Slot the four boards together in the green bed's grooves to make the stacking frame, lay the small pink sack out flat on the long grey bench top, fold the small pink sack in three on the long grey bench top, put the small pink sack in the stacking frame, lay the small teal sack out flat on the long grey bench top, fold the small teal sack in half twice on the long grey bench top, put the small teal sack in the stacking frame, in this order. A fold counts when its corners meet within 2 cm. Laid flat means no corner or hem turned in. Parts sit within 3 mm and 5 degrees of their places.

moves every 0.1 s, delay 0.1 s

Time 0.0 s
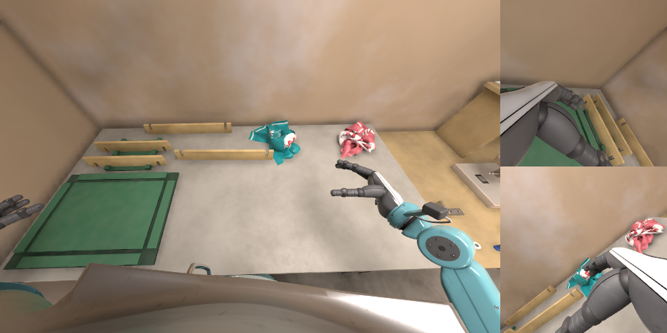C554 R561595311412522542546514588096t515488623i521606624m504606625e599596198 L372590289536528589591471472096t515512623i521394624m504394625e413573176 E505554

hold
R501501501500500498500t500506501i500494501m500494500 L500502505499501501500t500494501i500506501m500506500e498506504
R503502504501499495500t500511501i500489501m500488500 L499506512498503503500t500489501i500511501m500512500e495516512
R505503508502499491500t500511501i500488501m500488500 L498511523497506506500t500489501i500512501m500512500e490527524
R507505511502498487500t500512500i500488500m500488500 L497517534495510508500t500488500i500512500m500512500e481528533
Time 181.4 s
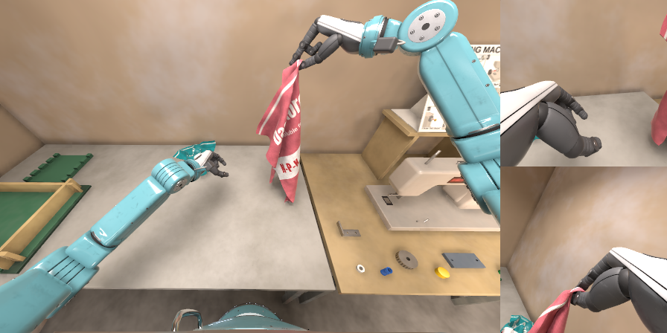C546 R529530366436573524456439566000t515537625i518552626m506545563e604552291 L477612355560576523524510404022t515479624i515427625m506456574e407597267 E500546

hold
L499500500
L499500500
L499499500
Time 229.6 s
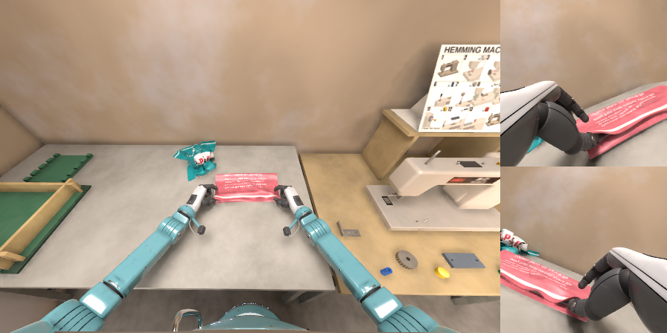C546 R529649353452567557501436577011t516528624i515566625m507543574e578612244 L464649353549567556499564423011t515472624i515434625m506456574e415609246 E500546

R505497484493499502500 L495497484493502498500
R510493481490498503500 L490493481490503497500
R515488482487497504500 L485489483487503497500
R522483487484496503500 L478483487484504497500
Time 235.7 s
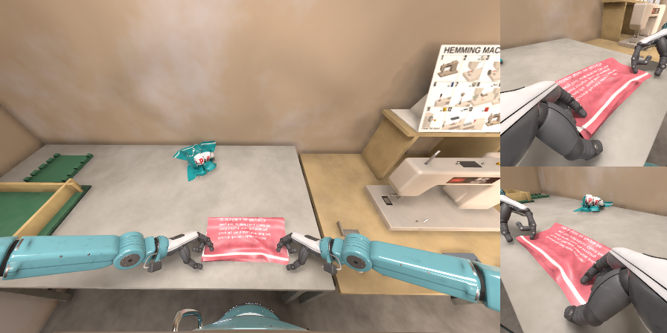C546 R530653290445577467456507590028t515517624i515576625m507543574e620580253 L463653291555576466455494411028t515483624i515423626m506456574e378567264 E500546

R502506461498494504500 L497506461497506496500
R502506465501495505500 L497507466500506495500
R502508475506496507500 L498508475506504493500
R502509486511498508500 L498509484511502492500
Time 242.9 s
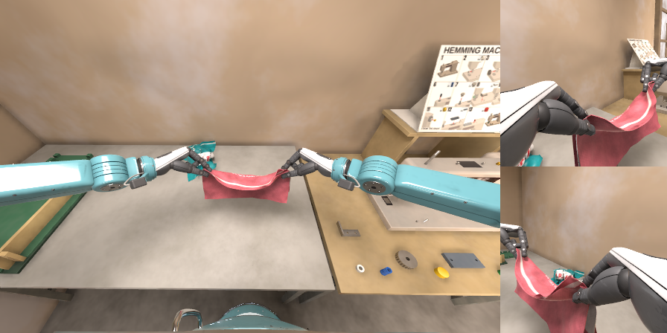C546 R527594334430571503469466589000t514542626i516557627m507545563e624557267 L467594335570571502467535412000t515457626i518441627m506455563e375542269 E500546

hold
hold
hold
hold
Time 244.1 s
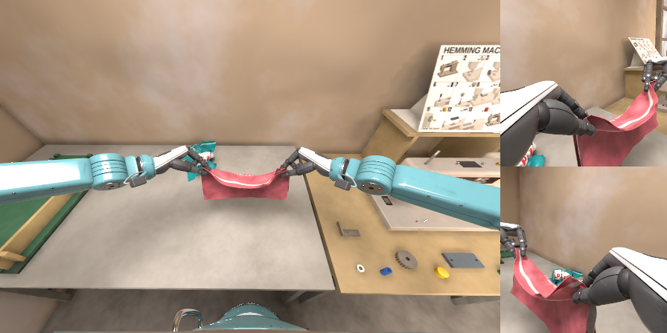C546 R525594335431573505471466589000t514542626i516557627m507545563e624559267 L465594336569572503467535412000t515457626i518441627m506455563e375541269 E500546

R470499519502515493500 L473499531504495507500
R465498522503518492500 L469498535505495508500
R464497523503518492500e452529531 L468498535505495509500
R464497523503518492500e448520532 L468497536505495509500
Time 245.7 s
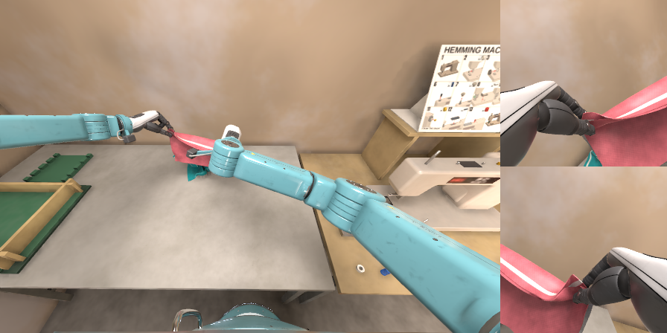C546 R482592364481585549527456586000t513542626i516557627m507545563e553576296 L425592382536587532473543414000t515457626i518441627m506455563e388531284 E500546

hold
hold
hold
hold
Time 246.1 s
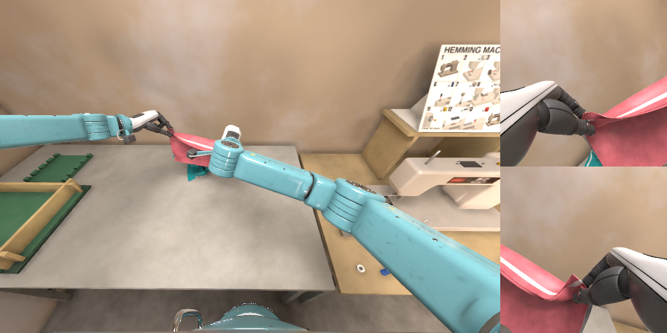C546 R482592364481585549527456586000t513542626i516557627m507545563e553576296 L424592383536587533473543414000t515457626i518441627m506455563e388531284 E500546

Le496507497
hold
Le494512495
hold
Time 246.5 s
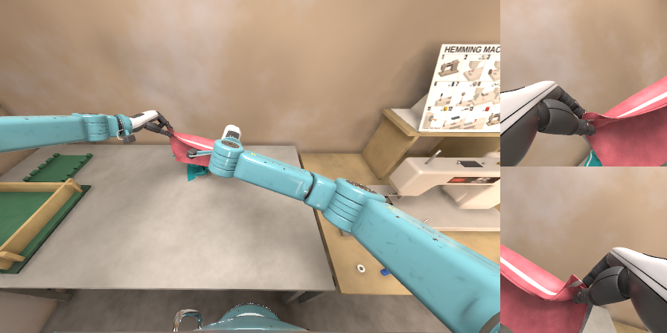C546 R482592364481585549527456586000t513542626i516557627m507545563e553576296 L424592382536587532473543414000t515457626i518441627m506455563e387532283 E500546

R500500500 Le495511495
hold
Le496511496
hold
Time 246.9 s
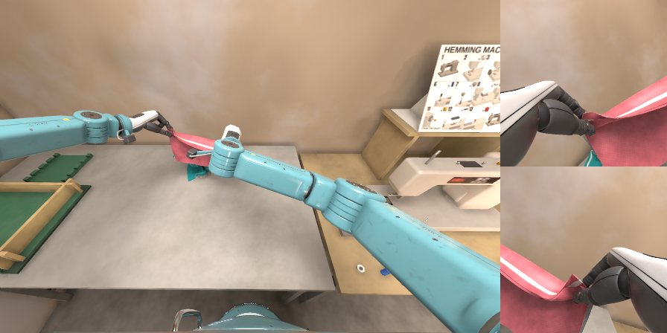C546 R482592364481585549527456586000t513542626i516557627m507545563e553576295 L424592382536587532473543414000t515457626i518441627m506455563e385537281 E500546

Le497512497
Le497514497
Le497514496
L500500500501500500500e497514495
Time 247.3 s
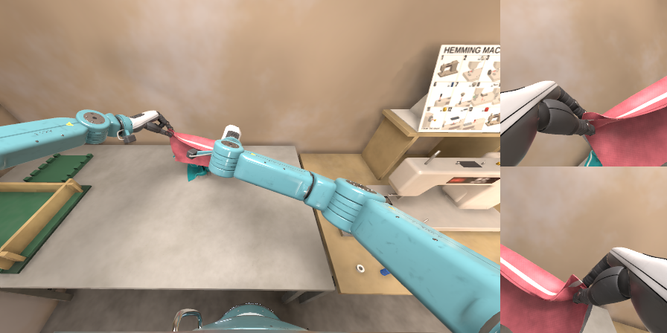C546 R482593365481585549527456586000t513542625i516557627m507545563e553576296 L424593383536587532473543414000t515457626i518442627m506455563e384542280 E500546

Le498515496
Le499515497
Le499516496
L500500500e500518497
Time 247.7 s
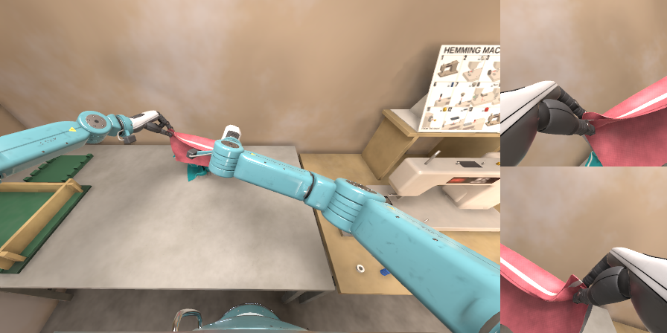C546 R482593365481585549527456586000t513542626i516557627m507545563e553576296 L424593383536587533473544414000t515457626i518442627m506455563e383548279 E500546

Le501519497
Le503520497
Le504522497
Le505521498
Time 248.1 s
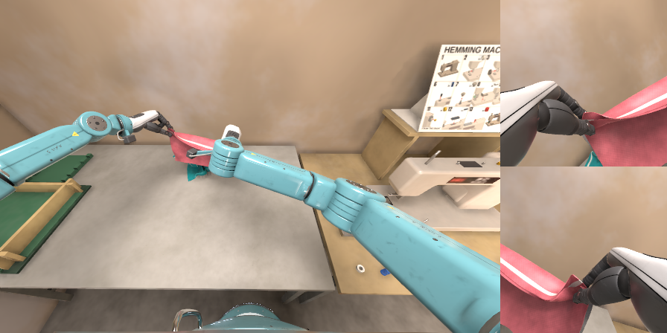C546 R482592365481585549527456586000t513542625i516557627m507545563e553576296 L424592383536587533473544414000t515457626i518442627m506455563e383556277 E500546

hold
hold
hold
hold
hold
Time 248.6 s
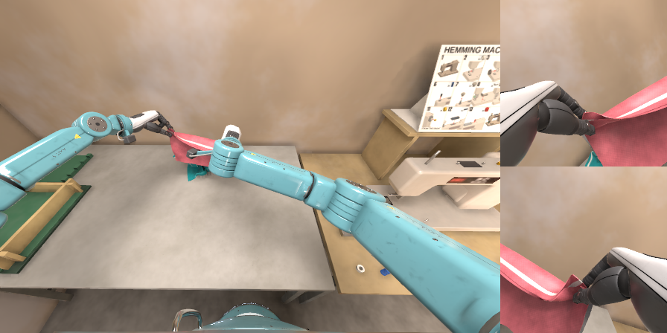C546 R482592364481585549527456586000t513542625i516557627m507545563e553576296 L424592383536587533473544414000t515457626i518442627m506455563e385561277 E500546

B500503500
B501509502
B502516504
B502523506
B503529508
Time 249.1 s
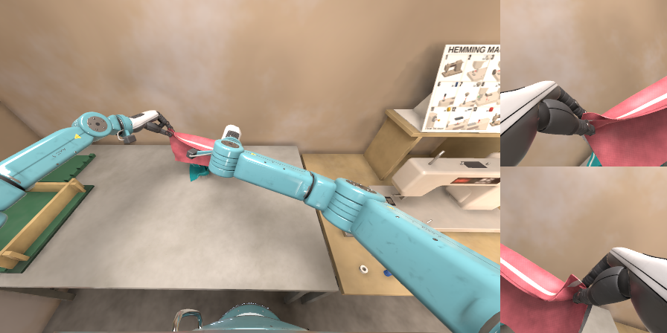C546 R482592365481585549527456586000t513542625i516557627m507545563e552576296 L424592383536587533473544414000t515457626i518442627m506455563e384561277 E500546

B503536509
B504542511
B504547512
B505552513
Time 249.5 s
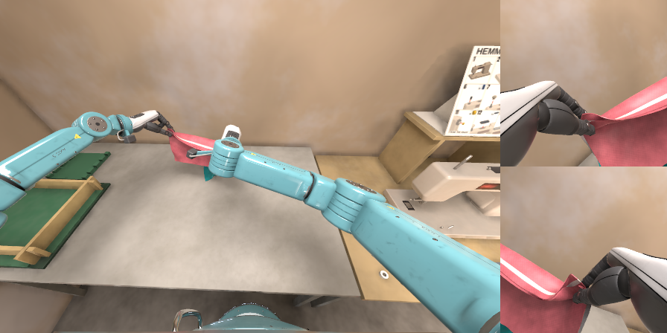C546 R482592364481585549527456586000t513542626i516557627m507545563e552576296 L424592383536587533473544414000t515457626i518442627m506455563e384561277 E500546

B505557514
B505561516
B505564517
L499500499 B505567517
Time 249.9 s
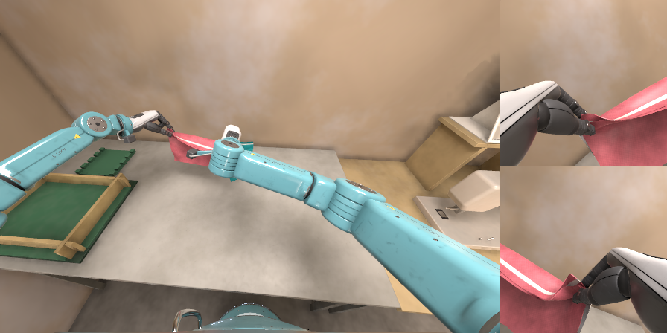C546 R482592364481585549527456586000t513542626i516557627m507545563e552576295 L424592383536587533473544414000t515457626i518442627m506455563e384561277 E500546

B506569518
B506570518
B506571518
B506571518
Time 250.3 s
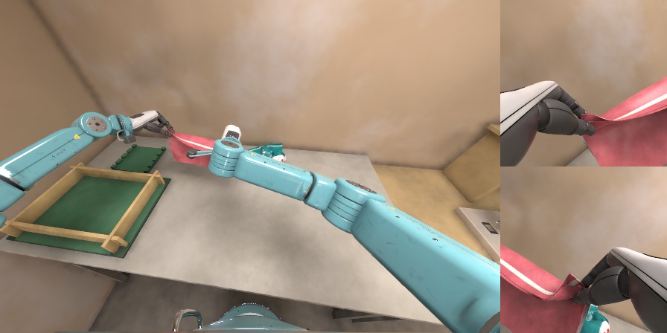C546 R482592364481585549527456586000t513542626i516557627m507545563e553576295 L424592382536587533473544414000t515457626i518442627m506455563e384561276 E500546

B506570518
B505569518
B505567518
B505564517
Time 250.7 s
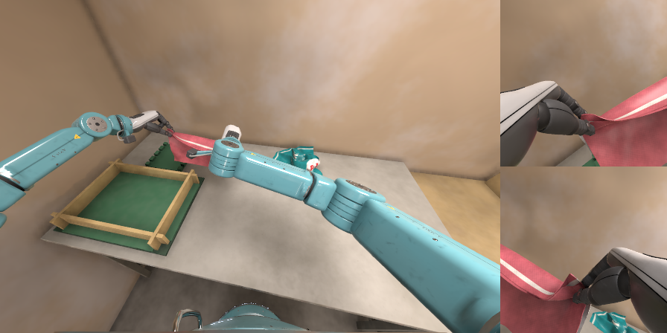C546 R482592364481585549527456586000t513542626i516557627m507545563e553576295 L424593382536587533473544414000t515457626i518442627m506455563e384561276 E500546

B505560515
B505556514
B505551513
B504546512
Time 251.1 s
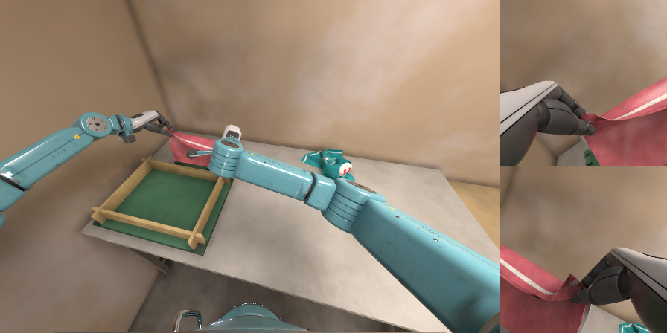C546 R482592364481585549527456586000t513542626i516557627m507545563e550576296 L424593382536587533473544414000t515457626i518442627m506455563e381561276 E500546

B504541511
B503535509
B503528507
B502521506
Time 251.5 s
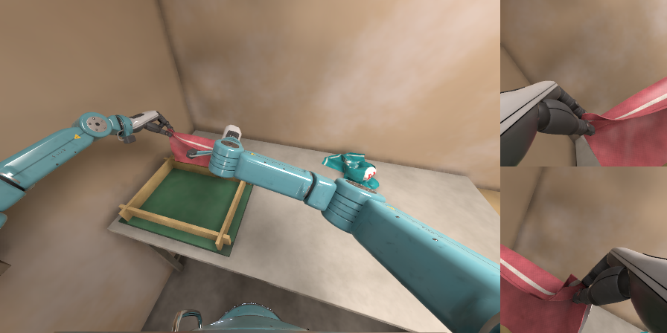C546 R482592364481585549527456586000t513542626i516557627m507545563e553576295 L425593382536587533473544414000t515457626i518442627m506455563e385561276 E500546

B501515504
B501508502
hold
hold
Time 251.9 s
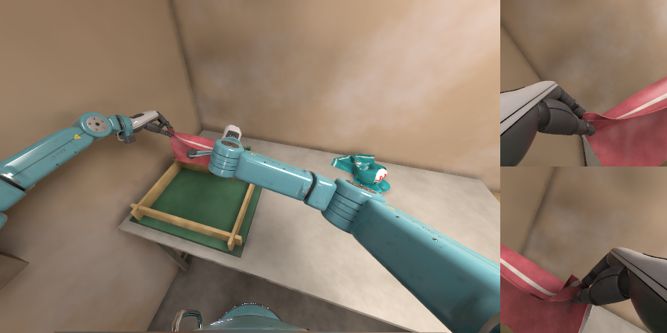C546 R482592365481585549527456586000t513542626i516557627m507545563e553576296 L425593382536587533473544414000t515457626i518442627m506455563e385561277 E500546

hold
hold
hold
hold
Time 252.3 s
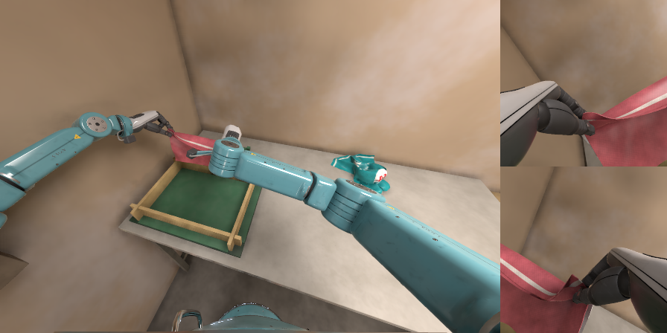C546 R482592365481585549527456586000t513542626i516557627m507545563e553576296 L424592382536587533473544414000t515457626i518442627m506455563e384561276 E500546

hold
hold
hold
hold
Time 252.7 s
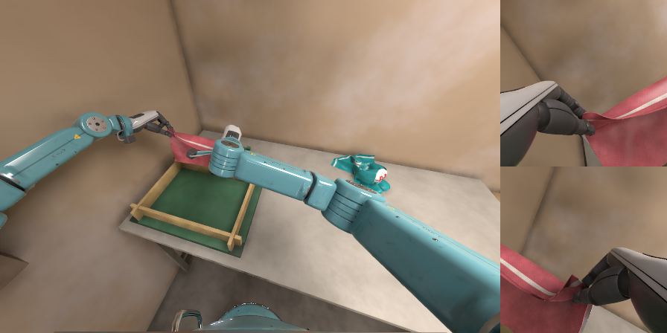C546 R482592364481585549527456586000t513542626i516557627m507545563e553576296 L424592382536587533473544414000t515457626i518442627m506455563e384561276 E500546

hold
hold
hold
hold
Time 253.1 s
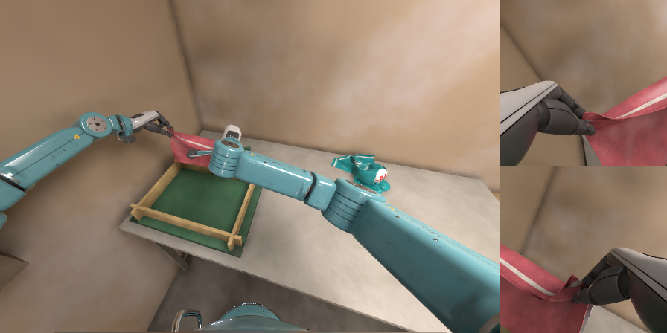C546 R482592364481585549527456586000t513542626i516557627m507545563e553576296 L424592382536587533473544414000t515457626i518442627m506455563e384561276 E500546

hold
hold
hold
hold
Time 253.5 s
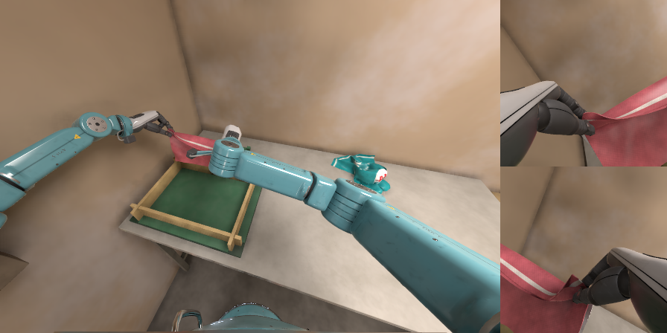C546 R482592364481585549527456586000t513542626i516557627m507545563e553576296 L424592382536587533473544414000t515457626i518442627m506455563e384561276 E500546

hold
hold
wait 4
R501506501 L501506501
R502513502 L502513501
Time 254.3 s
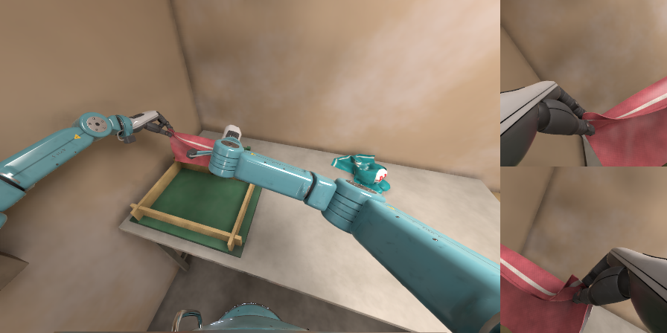C546 R482592364481585549527456586000t513542626i516557627m507545563e553576296 L424592382536587533473544414000t515457626i518442627m506455563e384561276 E500546

R504524504 L503524502500499500500
R505531505500499500500 L504531504
R506536505 L505535504500499500500
R506535504500499500500e505510494 L505535503500499500500
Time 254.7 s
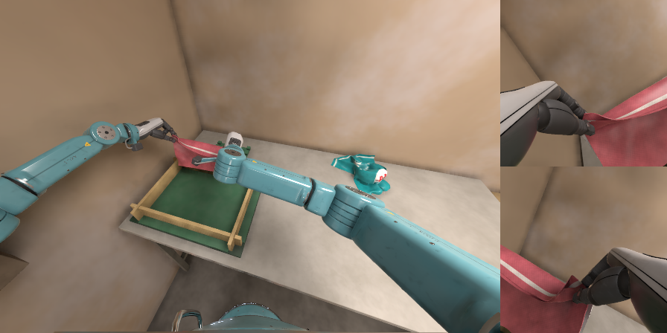C546 R483601366481585549527456586000t513542626i516557627m507545563e554580294 L426602383536587533474544414000t515457626i518442627m506455563e387565277 E500546

R503533499e503509494 L502534498
R499531493 L499531492
R495524483 L495524483
R493516475 L492516476
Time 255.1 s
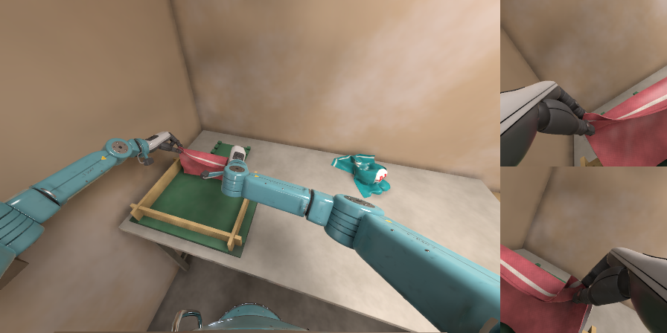C546 R485614366481585549526456586000t513542626i516557627m507545563e554585290 L427614383536587533474544414000t515457626i518442627m506455563e391572277 E500546

R492511471 L491511472
R492511470499500500500 L491511470
R491514470e498510491 L492514470499500500500
R491517470498500500500 L491517470498500501500
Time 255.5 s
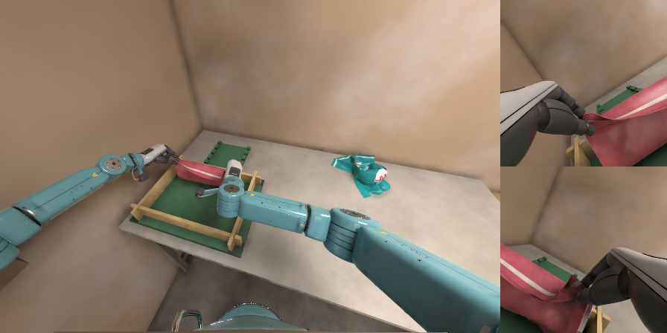C546 R481622354480585549526457586000t513542626i516557627m507545563e554590286 L423622371536587534475544414000t515457626i518442627m506455563e384573267 E500546

R491520471498500500500 L492520471497500501500
R492522472497500501500 L492522472497500501500
R493524475497500501500 L493525474497500501500
R493527477497500501500 L493526477497500501500
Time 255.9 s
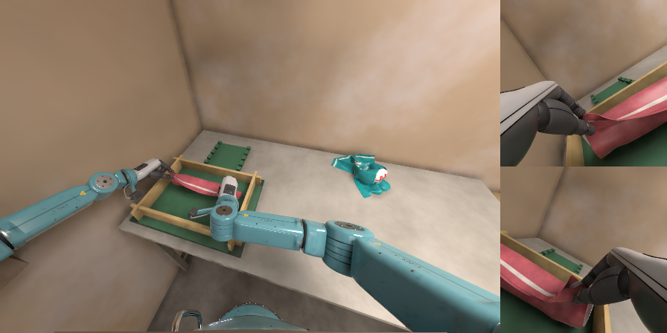C546 R477630342480586546526459588000t513542626i516557627m507545563e552595281 L420630359534589531474541412000t515457626i518442627m506455563e379573258 E500546

R494527480497500501500e495508489 L494527480497500501500
R495525482497500501500 L495525483497500500500
R496521485497500500500 L496522486497501500500
R497518488498500500500 L496518488497500501500
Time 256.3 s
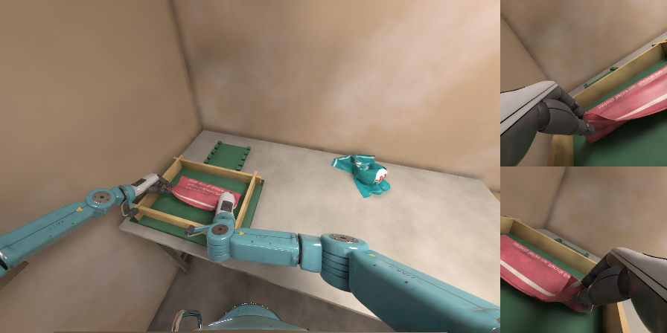C546 R475640334478588543526463589000t513542626i516557627m507545563e550599275 L417639351533590528474537411000t515457626i518442627m506455563e379578252 E500546

R500493505501500500500 L499500500500500500500
Ri503479493
Rt503519494
hold
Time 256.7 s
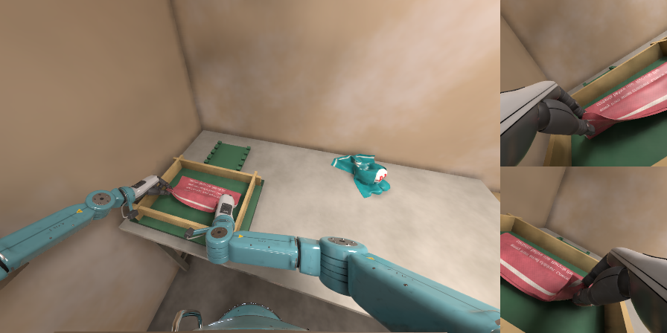C546 R474641333478588543527463589000t513542626i516557627m507545563e550600275 L417641350534590527474537411000t515457626i518442627m506455563e379578252 E500546

hold
hold
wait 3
Le502504498
Le505510495
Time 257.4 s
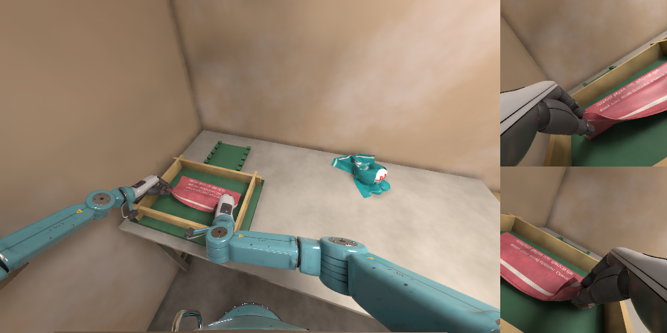C546 R475641333478588542527464589000t513540626i516555626m507545563e550600275 L417641350534590527474537411000t515457626i518442627m506455563e379578252 E500546

Le507514493
L501500500e509516493
Le510518493
Le512519492
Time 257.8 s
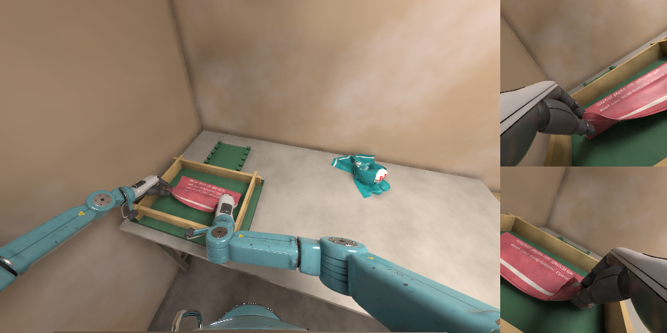C546 R475641333478588542527464589000t513540626i516555626m507545563e550600275 L417641350534590527474537411000t515457626i518442627m506455563e382583250 E500546

Le515520493
Le517520494
hold
hold
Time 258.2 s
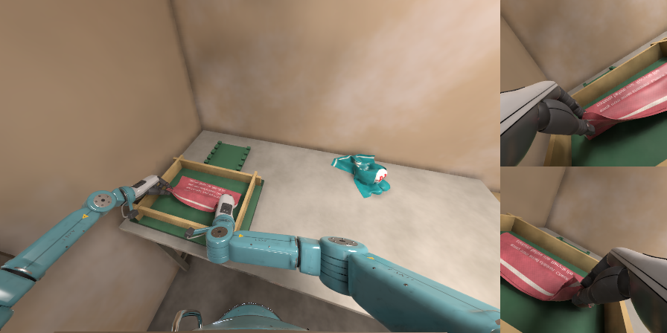C546 R475641333478588542527464589000t513540626i516555626m507545563e550600275 L417641350534590527474537411000t515457626i518442627m506455563e388591247 E500546

hold
L500500500
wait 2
R501502499499500500500 L500502499499500501500
R501504499498500501500 L500503499498500503500
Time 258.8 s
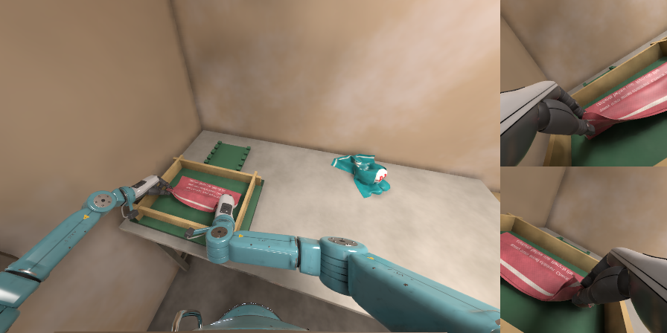C546 R475641333478588542527464589000t513540626i516555626m507545563e550600275 L417641350533590527474536411000t515457626i518442627m506455563e388592246 E500546

R501506498496500501500 L501506498497499505500
R501508497494500501500 L501508497496498506500
R501509497493500502500e503498504 L501509497495498506500
R501508498494500502500e503496506 L501508497495499506500
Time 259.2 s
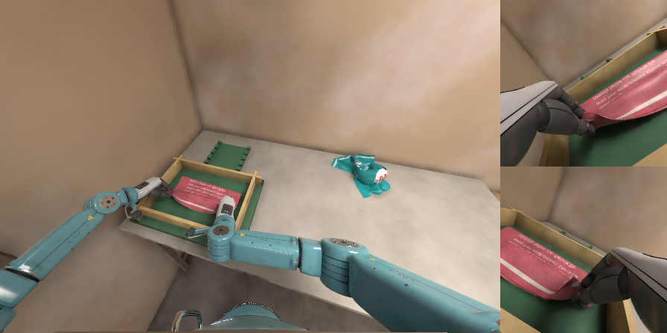C546 R475644331477590536527470592000t513540626i516555626m507545563e550600274 L417644348526594523473530408000t515457626i518442627m506455563e387591247 E500546

R501506499496500501500e502496506 L501507498496499505500
R500504499497500501500e501496505 L500504499498499503500e505505500
R500502499 L500502499499500502500e505505499
hold
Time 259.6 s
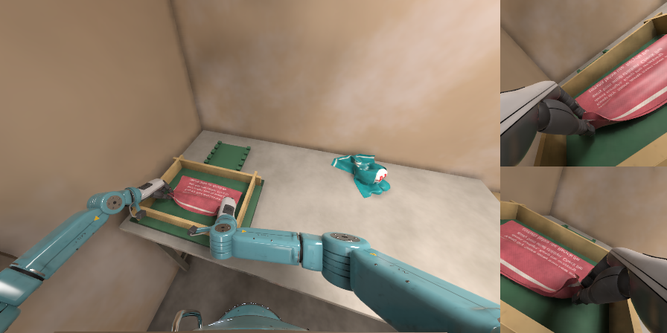C546 R475647330475592531528476593000t513540626i516555626m507545563e551599277 L417646348520596519473524407000t515457626i518442627m506455563e388592247 E500546

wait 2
Rt503518494i503484494m500499501 Lt501485495i500517494
Rt503505498i501495498m500499505 Lt501498498i499506497m500501504
Rt502491498i499511500m500498510 Lt501513499i498494498m500503506
Rt501486498i497516500m499500508 Lt501517499i498489499m500501506
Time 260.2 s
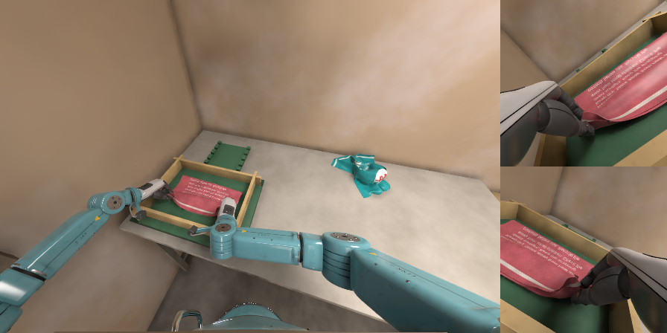C546 R475647330475592531528476593000t514538626i517554626m507544565e551598277 L417647347520596519472524407000t514458626i517442627m506456565e389592247 E500546

Rt501485498i497519499m499500506 Lt501518498i498488499m500500504
Rt500490499i499509498 Lt500511499i499493500m500500502
Rt500496500i500501499m500500502 Lt500504500m500500502
Lm500500502
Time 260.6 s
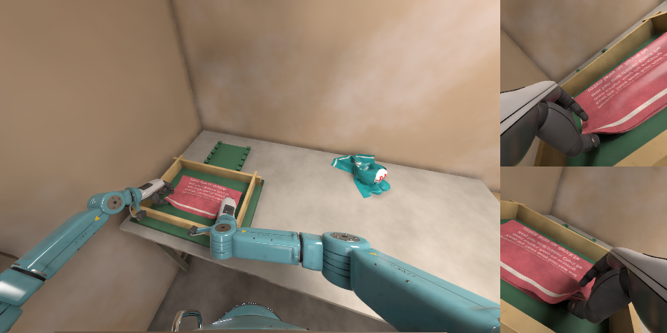C546 R475647330475592531528476593017t515525624i515571626m506544573e551598277 L417647347520596519472524407015t515475624i515431625m506457570e389592247 E500546

R500500499m500500501 L500500499m500500502
R500500498t500501500 Lt500499500m500500502e502503497
R499500498 L500500498m500500502
R499500498 L500501498e504505496
L499500498m500499502e504505497
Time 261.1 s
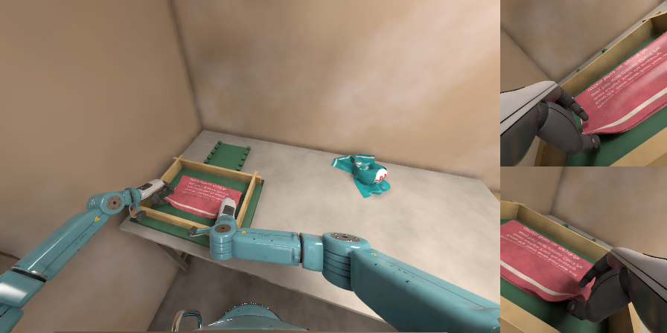C546 R475647330475592531528476593016t515525624i515569625m506544574e551599277 L417647347520596519472524407016t515475624i515431625m506457573e389593247 E500546

R500501498 L499500498
R500500498 L500500498
R499500498 L500500498
R499498497498500500500 L499498497498500500500
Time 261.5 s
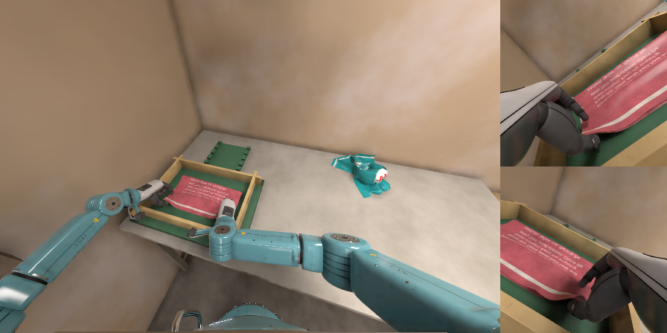C546 R475647329475592531528476593016t515525624i515569625m506544574e551599276 L417647346520596519472524407016t515475624i515431625m506456574e390594245 E500546

R498496494495500501500 L498496494496500501500
R498493492494500502500 L497493492494500502500e500500498
R497491490493500502500 L497491491493500502500e503503498
R497485493494500502500 L500485492493500502500e505505499
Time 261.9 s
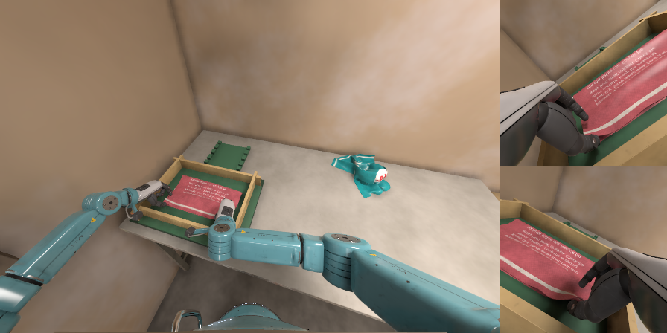C546 R474645327473593526528482594016t515525624i515569625m506544574e552599276 L416645344518597514472518406016t515475624i515431625m506456574e389594245 E500546

R496477497496500501500 L502477495e506506500
R496469501e499488514 L504470498498500500500e509508502
R496466502499499500500e499480522 L504466500e512508505
R496463505500500500500e498471528 L506463503500500498500e516510509
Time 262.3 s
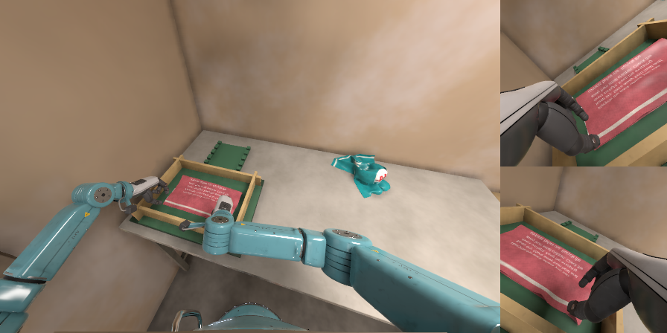C546 R472636325472594520528488595016t515525624i515569625m506544574e551596279 L416636341517598507472512405016t515475624i515431625m506456574e392596244 E500546

R495460510503500499500e495465530 L509460506502501496500e521512514
R494457514506500498500e492468524 L511458508504501494500e527514519
R494456516507500497500e490474517 L512456511506501492500e530512522
R495462515507500497500e491478513 L512462510506501493500e524507521
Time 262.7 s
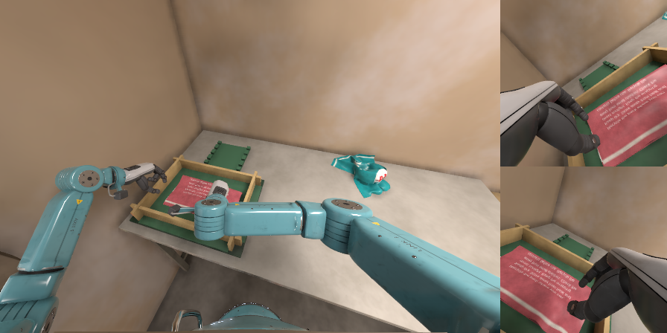C546 R470619328473593524528484595016t515525624i515569625m506544574e550584290 L420619343522597510472516405016t515475624i515431625m506456574e401601249 E500546

R496473511506500498500e494478512 L509474508504501495500e519504517
R498486507e497483509 L505486505502501497500e513502511
R499494503 L502494502e507501505
hold
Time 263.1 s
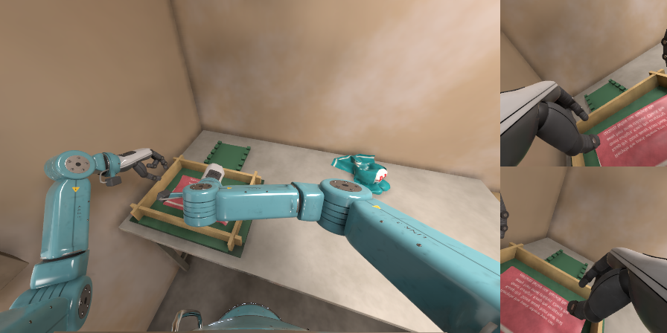C546 R469608333475592531527476593016t515525624i515569625m506544574e547575295 L424608347530594516473524407016t515475624i515431625m506456574e409603257 E500546

hold
hold
Re500508496
Re498521488
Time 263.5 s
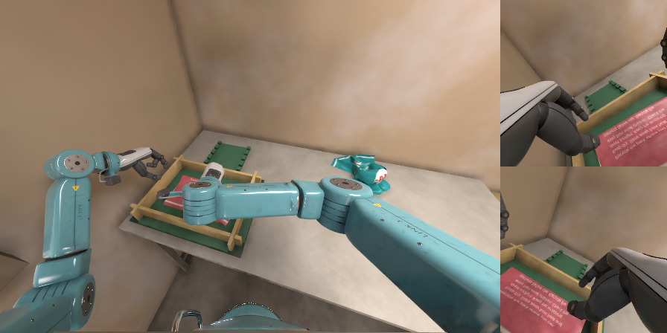C546 R469607334475592531527476593016t515525624i515569625m506544574e547574296 L424607347530594516473525407016t515475624i515431625m506456574e410604257 E500546

Re495530480
Re493532476
R500501500501500500500e491530474
Re489528472
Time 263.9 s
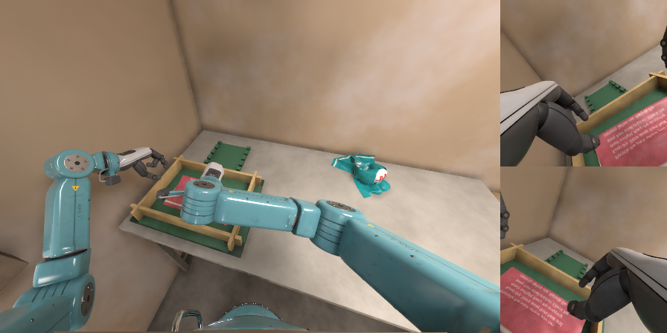C546 R469607334475592531527476593016t515525624i515569625m506544574e545585289 L424607347530594516472525407016t515475624i515431625m506456574e410603257 E500546

Re487525470
R500500500e485523469
Re484519470
hold
